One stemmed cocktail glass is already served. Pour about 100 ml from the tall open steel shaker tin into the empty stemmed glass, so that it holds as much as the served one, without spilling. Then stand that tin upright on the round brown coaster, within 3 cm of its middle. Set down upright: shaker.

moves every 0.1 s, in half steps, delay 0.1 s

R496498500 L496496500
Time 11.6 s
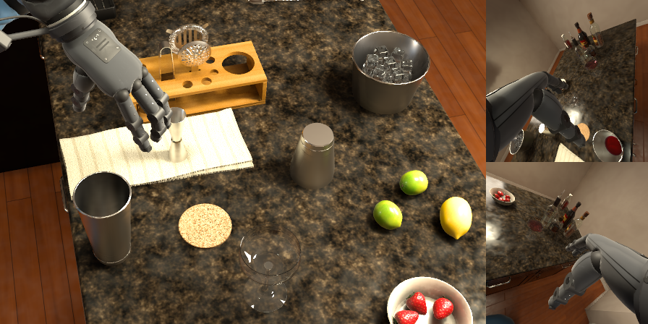C551 R437703335500600500587500452096t517487622i529606624m506607625r482607621e379662277 L463693420500600500413500549096t517513622i529394623m506393625r482393621e415691488

hold
Le496494504
hold
Le496492504
hold
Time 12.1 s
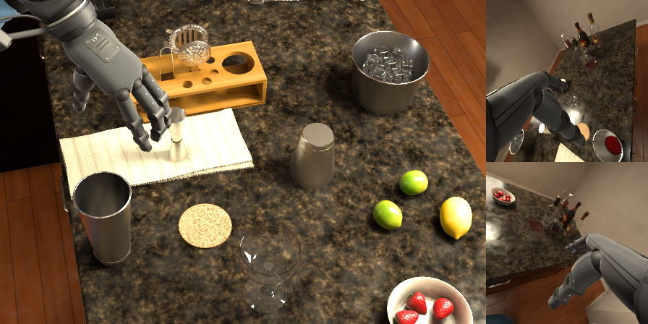C551 R437703335500600500587500452096t517487622i529606624m506607625r482607621e379662277 L463693420500600500413500549096t517513622i529394623m506393625r482393621e414690489

L496498498e495492506
Re502502502 Le493490505
hold
hold
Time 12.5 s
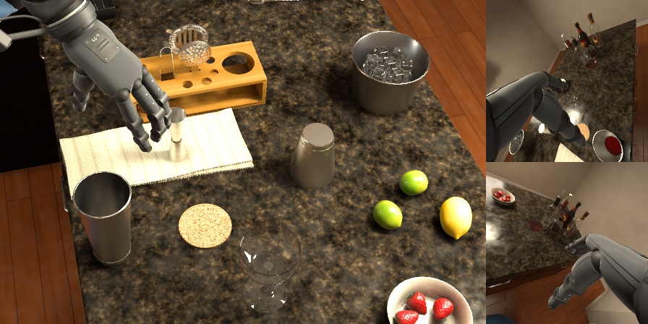C551 R437703335500600500587500451096t517487622i529606624m506607625r482607621e379662277 L463693420500600500413500549096t517513622i529394623m506393625r482393621e413688489

Re502502502 Le496494502
hold
hold
Re502504502 Le496494502
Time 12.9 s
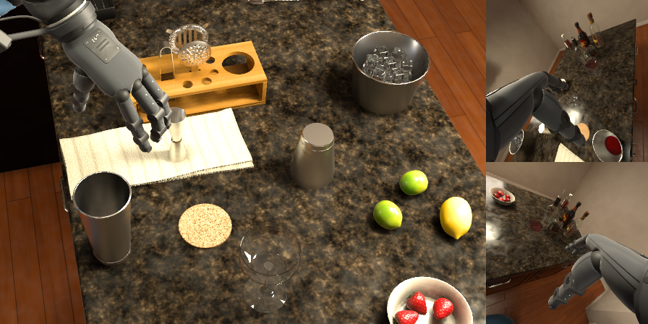C551 R437703335500600500587500451096t517487622i529606624m506607625r482607621e379662277 L463693420500600500413500549096t517513622i529394623m506393625r482393621e413688490

hold
hold
hold
Re500500502 Le496492504
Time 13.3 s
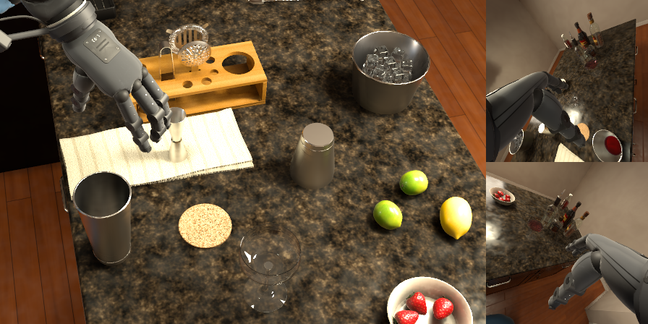C551 R437703335500600500587500451096t517487622i529606624m506607625r482607621e379663277 L463693420500600500413500549096t517513622i529394623m506393625r482393621e412687490

L496498502
L496504504496498500500
L497510510492494499500
L496520520486490499500
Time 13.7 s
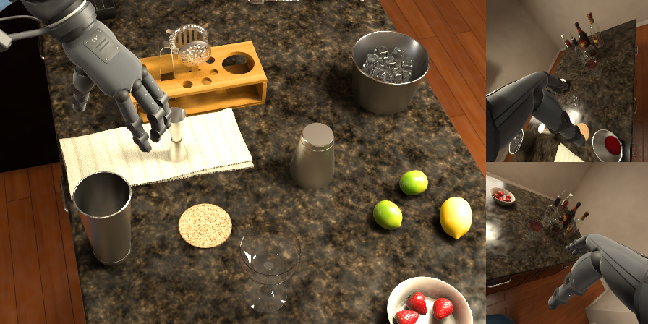C551 R437703335500600500587500452096t517487622i529606624m506607625r482607621e379662277 L463694420500600498412501547096t517513622i529394623m506393625r482393621e410688491

L495530528480486498500
L495540536474482499500e442566520
L494548540472480499500
L492552541472480499500
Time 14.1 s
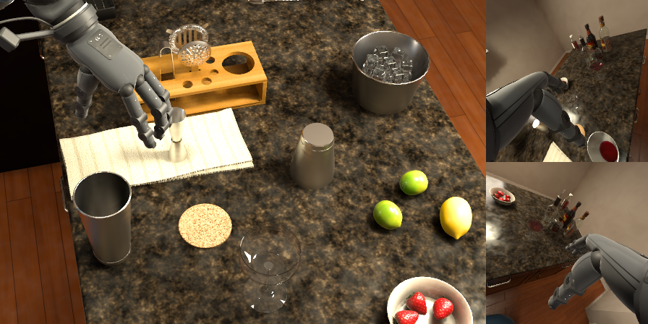C551 R437703335500600500587500452096t517487622i529606624m506607625r482607621e379663277 L463702427502598482407508536096t517513622i529394623m506393625r482393621e397701496

L490556543472480499500
L487560547472480499500
L485564549472480499500
L481566550472480499500
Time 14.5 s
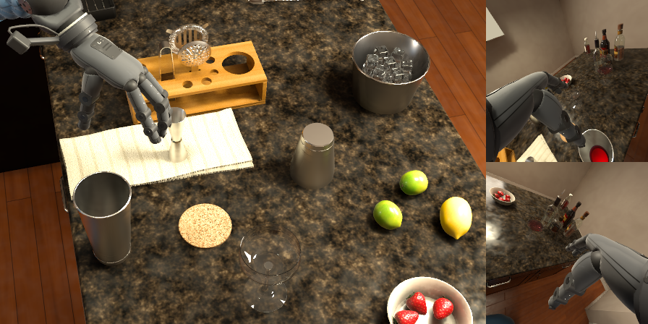C551 R437703335500600500587500451096t517487622i529606624m506607625r482607621e379663277 L461715436507592462403515519096t517513622i529394623m506393625r482393621e377718495

L475570550472480499500
L471572549472480499500
L467572547470480499500
L461572544472480499500
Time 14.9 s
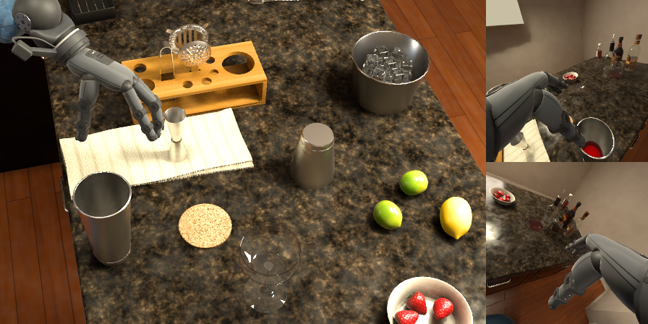C551 R437703335500600500587500451096t517487622i529606624m506607625r482607621e379663277 L456730446514582444402518501096t517513622i529394623m506393625r482393621e356734486

L458572544472480499500
L454570542472480499500
L452566538472480499500
L455560526472480501500e442522436
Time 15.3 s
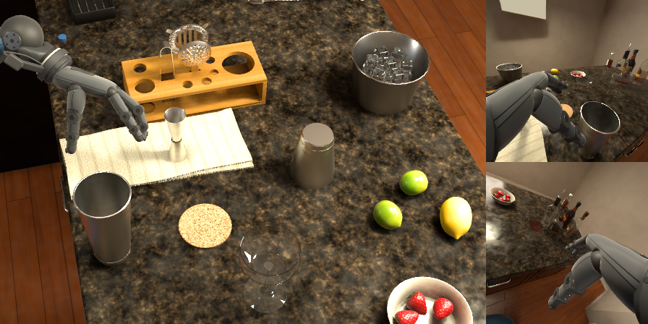C551 R437703335500600500587500451096t517487622i529606624m506607625r482607621e379663277 L448746455525568431403517482096t517513622i529394623m506393625r482393621e339744470

L460556514472480501500e452520437
L470552499472480499500e464524432
L479550484472480499500
L487546473472480499500
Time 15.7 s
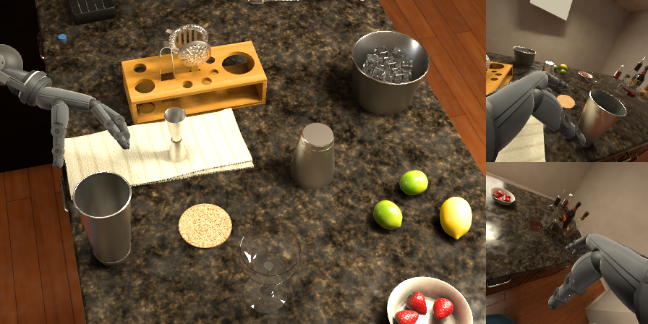C551 R437703335500600500587500452096t517487622i529606624m506607625r482607621e379662277 L441758457536551422407511464096t517513622i529394623m506393625r482393621e330749455

L493540465472482499500e479514446
L495532465476484500500e477500466
L495526473480486500500e480496478
R496496500 L496516482486490501500e485496488
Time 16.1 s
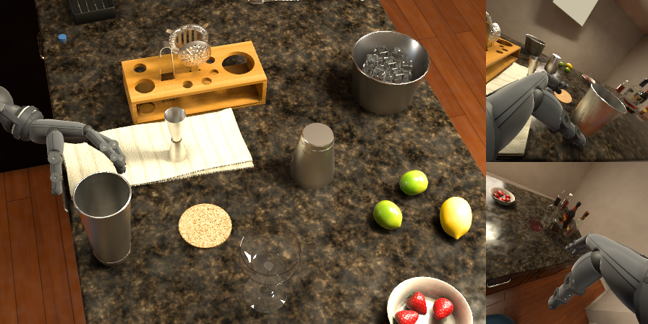C551 R437703335500600500587500452096t517487622i529606624m506607625r482607621e379663277 L441766450547535419413503451096t517513622i529394623m506393625r482393621e326750445

L497508488492494499500e490496497
Le496496500
hold
L496498500500500500500
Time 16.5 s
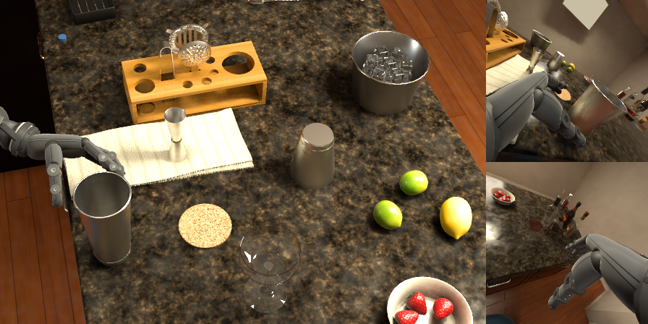C551 R437703335500600500587500451096t517487622i529606624m506607625r482607621e379662277 L441768448550531419415501447096t517513622i529394623m506393625r482393621e325750445

hold
hold
L498496500
L496494500
L494494499
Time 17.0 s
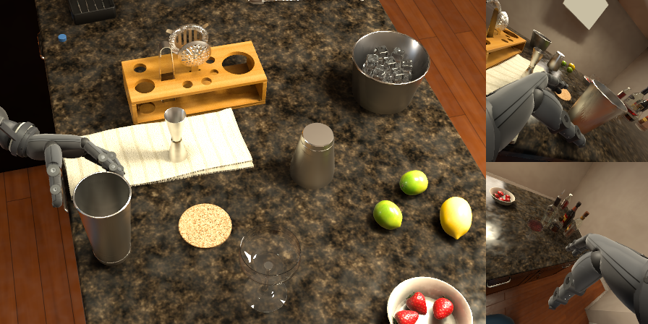C551 R437703335500600500587500452096t517487622i529606624m506607625r482607621e379662277 L441768448550531419415500447096t517513622i529394623m506393625r482393621e324750445

hold
hold
L498496498
L503498490
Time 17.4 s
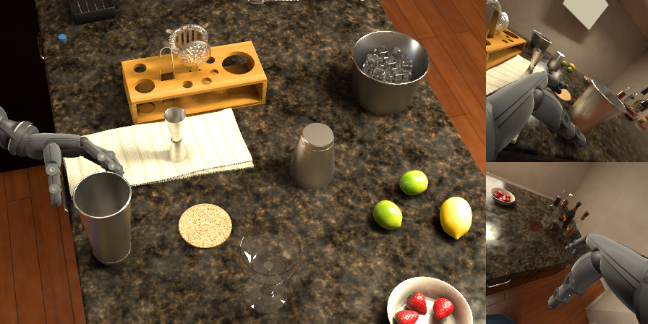C551 R437703335500600500587500451096t517487622i529606624m506607625r482607621e379662277 L440768448550531419415500447096t517513622i529394623m506393625r482393621e324749445

L510502477e501498512
L520506462e503492526
L527510450t500498501i500502501m500503500r500503500e508488539
L529508447t500497501m500501500r500504500e514488542
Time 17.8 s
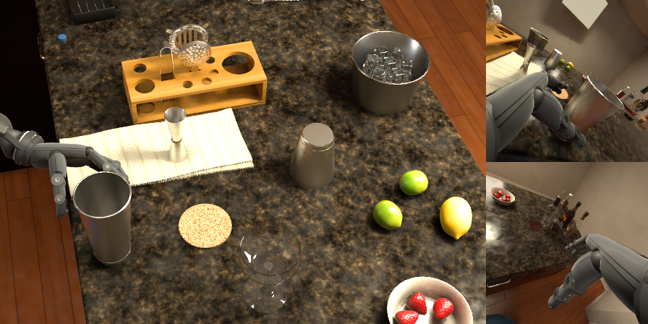C551 R437703335500600500587500451096t517487622i529606624m506607625r482607621e379662277 L445770440550531419415500447096t517512622i529394624m506394625r482394621e325748449

L525506450t500490503i500505502m500503501r500504500e518490542
L520502460t500497501i500503501m500503500e518488544
L515498467t500494501i499507501m500504500r501506500e520488544
L510496477t500487502i499511502m500506500r501507500e515494530
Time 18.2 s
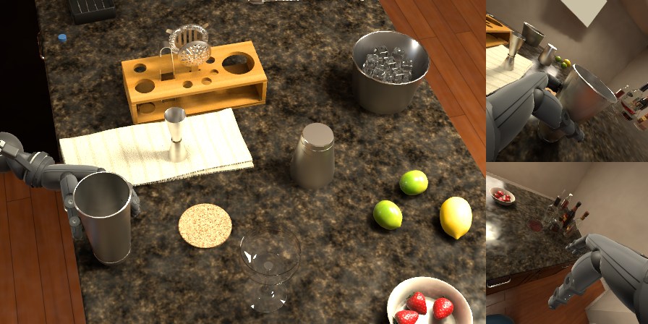C551 R437703335500600500587500452096t517487622i529606624m506607625r482607621e379663277 L450771431550531419415500447091t517506624i528400625m506398625r483399621e329746459

L506498484t500474503i499516502m500508501e509500511
Lt501470502i499515501m500509500
Lt501469502i499516501m500508500
Lt501470501i499517500r500503500
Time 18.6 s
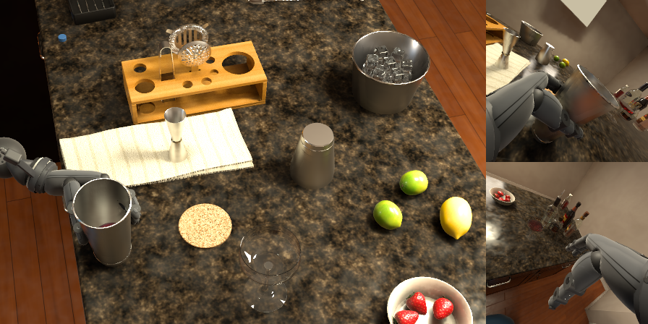C551 R437703335500600500587500452096t517487622i529606624m506607625r482607621e379662277 L451770429550531419415500447078t517501625i528404627m506407625r483404621e330746460

Li499518500m500503500
hold
Lt500476501i499515500m500505500
hold
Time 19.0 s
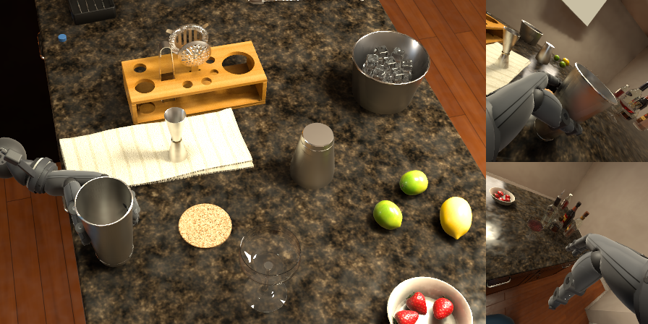C551 R437703335500600500587500451096t517487622i529606624m506607625r482607621e379663277 L451771429550531419415500447073t517496626i528407626m506406625r483407621e330746460

hold
hold
hold
hold
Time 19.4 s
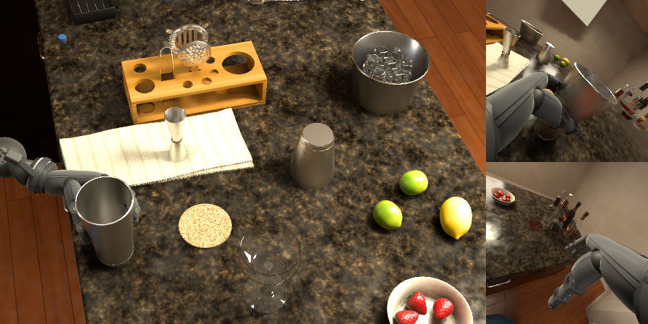C551 R437703335500600500587500451096t517487622i529606624m506607625r482607621e379663277 L451771430550531419415500447074t517496626i528406625m506406625r483407621e330746460

hold
hold
hold
hold
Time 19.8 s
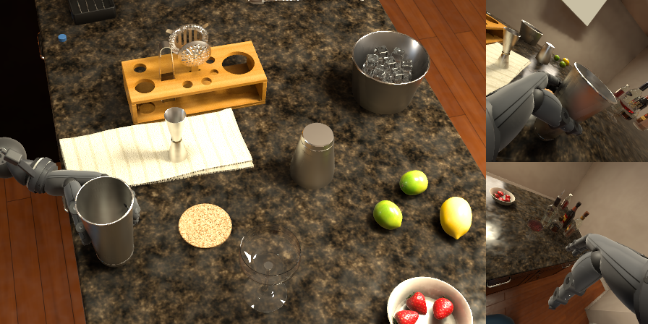C551 R437703335500600500587500452096t517487622i529606624m506607625r482607621e379662277 L451771430550531419415500447074t517496626i528406625m506406625r483407621e330746460

hold
hold
hold
L498490498
